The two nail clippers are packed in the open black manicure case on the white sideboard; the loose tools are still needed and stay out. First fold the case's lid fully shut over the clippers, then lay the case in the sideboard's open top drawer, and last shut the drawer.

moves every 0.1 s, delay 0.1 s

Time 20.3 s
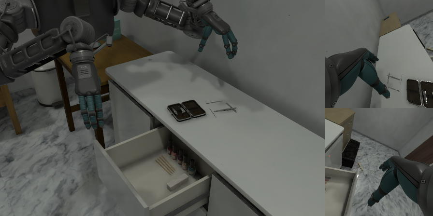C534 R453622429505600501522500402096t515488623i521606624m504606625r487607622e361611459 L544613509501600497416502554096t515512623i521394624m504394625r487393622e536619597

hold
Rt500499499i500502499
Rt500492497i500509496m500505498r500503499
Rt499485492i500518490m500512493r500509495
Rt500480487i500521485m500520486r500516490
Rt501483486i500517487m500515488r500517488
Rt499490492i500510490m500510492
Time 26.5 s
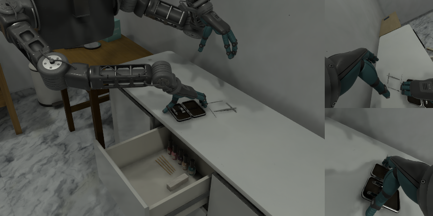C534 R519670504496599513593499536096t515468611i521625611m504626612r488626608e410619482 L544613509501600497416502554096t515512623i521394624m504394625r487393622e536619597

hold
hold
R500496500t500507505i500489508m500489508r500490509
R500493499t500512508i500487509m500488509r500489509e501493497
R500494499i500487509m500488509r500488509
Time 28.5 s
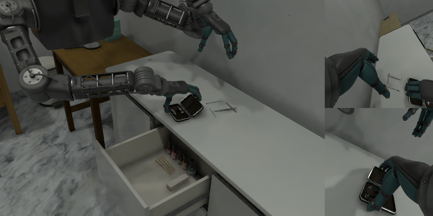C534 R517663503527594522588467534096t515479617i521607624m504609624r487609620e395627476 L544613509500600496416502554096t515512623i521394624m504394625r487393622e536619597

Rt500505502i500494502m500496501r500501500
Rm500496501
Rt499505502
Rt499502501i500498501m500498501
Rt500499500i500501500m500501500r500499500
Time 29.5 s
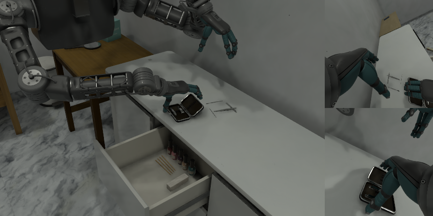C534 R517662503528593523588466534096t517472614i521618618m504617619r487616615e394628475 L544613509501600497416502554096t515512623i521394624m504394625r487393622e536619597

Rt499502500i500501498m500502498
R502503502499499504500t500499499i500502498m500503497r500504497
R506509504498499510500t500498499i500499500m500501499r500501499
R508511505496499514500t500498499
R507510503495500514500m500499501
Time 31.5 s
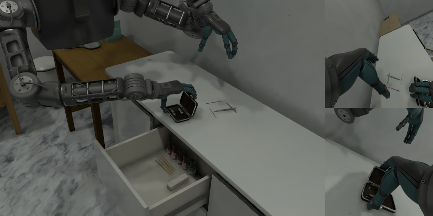C534 R514660502542587526582451531096t515482619i521602626m504604625r488600621e387633475 L544613509500600496416502554096t515512623i521394624m504394625r487393622e536619597

R492501497503501490500
R494502498502501493500t500503501i500498500m500498500r500498500
R497504500501501496500
R499504501
Rt499501500i500501499
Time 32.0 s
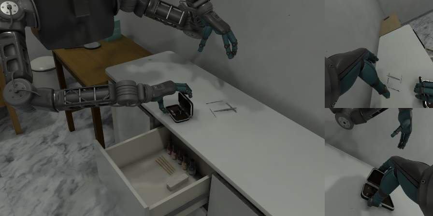C534 R512659500553580528576441528096t516487621i521595627m504601626r488597621e380639476 L544613509500600496416502554096t515512623i521394624m504394625r487393622e536619597

R497502501496500501500
R492498499489502504500
R488496497483503506500
R484495494481504507500t500501501m500499500
R483498494481504507500t500502501i500502499
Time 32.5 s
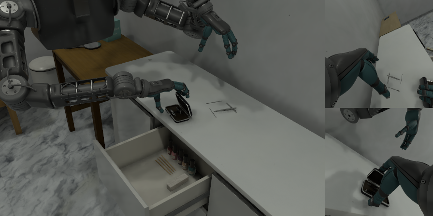C534 R508658499549586512580450534094t515488621i520593628m504601626r488597621e378634472 L544613509500600496416502554096t515512623i521394624m504394625r487393622e536619597

R483501495481504507500t500503501m500498500r500501500
R484505495481504507500t500504501i500501499m500498500
R485507496481504507500t500505501i500501499m500498500
R488509497481504507500t500505501i501501499m500498500
R492509499481504507500t500494500i501510497m500499500
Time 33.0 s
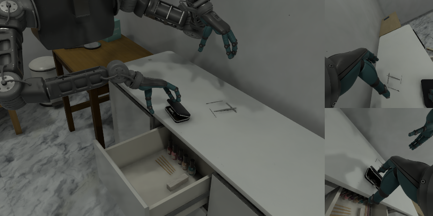C534 R499660495538590479587473541085t515494623i520589628m504598626r488597621e375629468 L544613509500600496416502554096t515512623i521394624m504394625r487393622e536619597

R497508501481504507500t500502501i501511497e515495501
R500507503481503507500i500510497e520494503
R501505503486503506500i500507498
R500503502493502503500
hold
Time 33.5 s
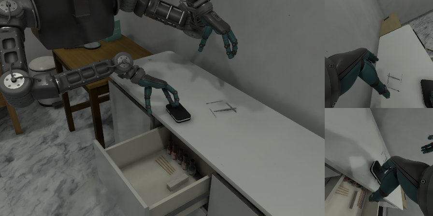C534 R498663494527583452591494540085t515496624i519595627m504597626r488597621e381628470 L544613509501600496416502554096t515512623i521394624m504394625r487393622e536619597

Rt500504501i502506499m500499500
Rt500509502i502503500m500497500
R503499501500499502500t500514501i502499500m500496500
R507492504499499502500t500511501
R517490508497500502500t499492499i502499499m500502500
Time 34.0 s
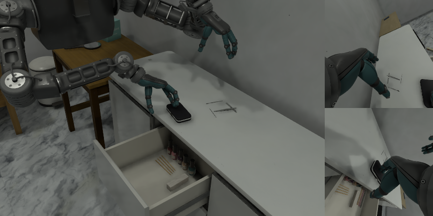C534 R498662495526583451591495540074t516507626i520598626m504594625r488597621e382628470 L544613509500600496416502554096t515512623i521394624m504394625r487393622e536619597

R528493512496500502500i501501499
R531501514496500502500i500501499m500503500
R525507511497500501500t500496499
R514513507
R505517502
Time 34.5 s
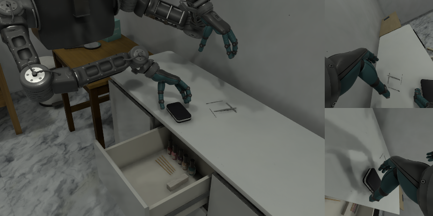C534 R510661500524581446592500540085t514497625i521597626m504597626r488597621e395626475 L545613509501600497416502554096t515512623i521394624m504394625r487393622e536619597

R500515501
R499508499
R500502500
Rt501501500i500499500m500499500r500498500
Rt501512500i500489500m500488500r500487500
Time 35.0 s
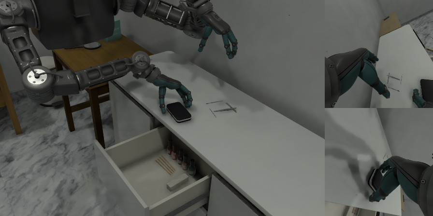C534 R511666500524581446591500540085t515497624i521597626m504597626r488597621e396628477 L544613509501600496416502554096t515512623i521394624m504394625r487393622e536619597

Ri500489500
Rt500511500i500489500m500489500r500487500
Rt500510500i500490500m500494500r500495500
Rt499504500i500496500m500495500r500495500
Rt500499500i500501500m500499500r500496500
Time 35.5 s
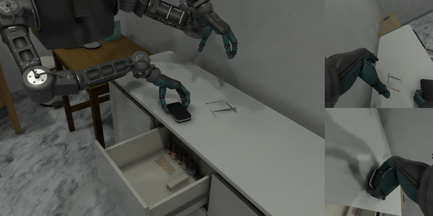C534 R511666500524581446591500540058t515510625i521583626m504584626r488582621e396628477 L544613509501600496416502554096t515512623i521394624m504394625r487393622e536619597

Rt500508499i500497499m500498499
Rt501517498i500492499m500496499
Rt501522497i500488499m500494499
Rm500493499
Rt501522497i500485499m500490499r500497500
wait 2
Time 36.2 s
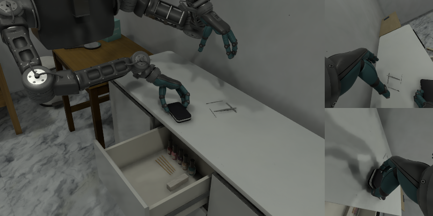C534 R511666500524581446591500540056t515512624i521583625m504583625r488578621e396628477 L544613509501600496416502554096t515512623i521394624m504394625r487393622e536619597

hold
R499501500501500497500
R499502499502500494500
hold
hold
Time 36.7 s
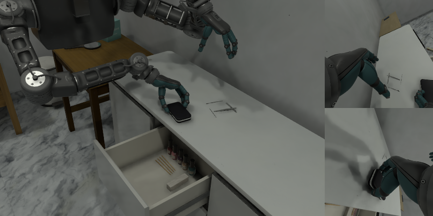C534 R511666500528580448591494540055t514512624i521582626m504583626r488576621e394630477 L544613509500600496416502554096t515512623i521394624m504394625r487393622e536619597

R500501500
hold
R499499499t504522497i499487498m500491498
R498487494500501500500
R496475488500503500500e498486490
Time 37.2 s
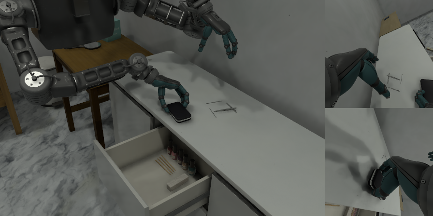C534 R511666500528580448591494540055t515512624i521582625m504583626r488576621e393630477 L544613509501600497416502554096t515512623i521394624m504394625r487393622e536619597

R493472478500506500500
R490479469500509500500t500523497
R487489460500513501500
R484497454500516502500
R483500449500518502500
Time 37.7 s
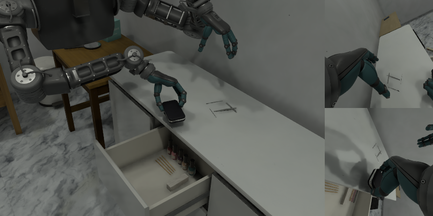C534 R505656485519581444597495526055t517512625i521582625m504582625r488576621e390625472 L544613509500600496416502554096t515512623i521394624m504394625r487393622e536619597

R482500447500518501500
R482500446500518501500t499523497
R483501449500518501500e492495494
R485503453499519502500e498495497
R487507458499519502500e502498500
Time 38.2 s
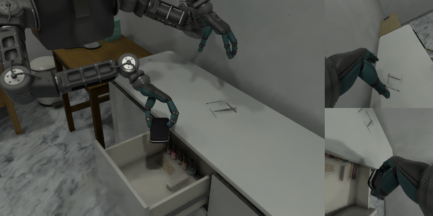C534 R496657459499581442600497494055t516512625i521582625m504582625r488576621e384624469 L544613509500600496416502554096t515512623i521394624m504394625r487393622e536619597

R488516461500518502500e503502502
R489527465500517501500e503506504
R493540477499516501500
R498551490499515501500
R501557499500511501500
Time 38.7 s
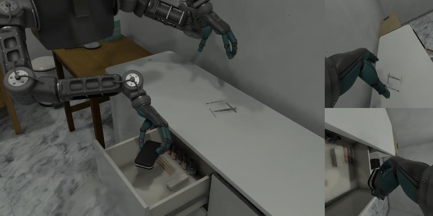C534 R490670442479581445593500464055t516511625i521582625m504582625r488576621e386626470 L544613508500600496416502554096t515512623i521394624m504394625r487393622e536619597

R501558501500506500500
R500558501
R499557501e509516516
R500556501500500500500e511513517
R501555500
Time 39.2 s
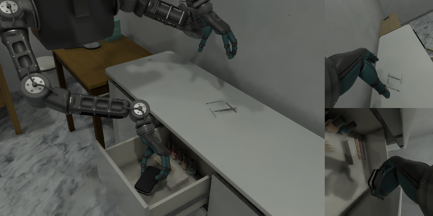C534 R490699442474581447590500456055t516511625i521582625m504582625r488576621e392636480 L544613509501600497416502554096t515512623i521394624m504394625r487393622e536619597

R500549501
R500539501
R500522500
R500508500
hold
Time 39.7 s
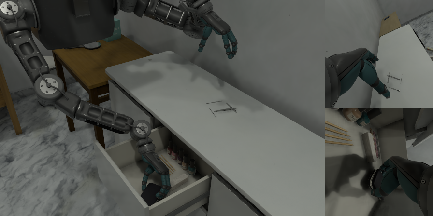C534 R490719442474581447590500456055t516511625i521582625m504582625r488576621e398641489 L544613509501600497416502554096t515512623i521394624m504394625r487393622e536619597

hold
R500500500
R501502500
R501504500
R500505500t499523496i500487499
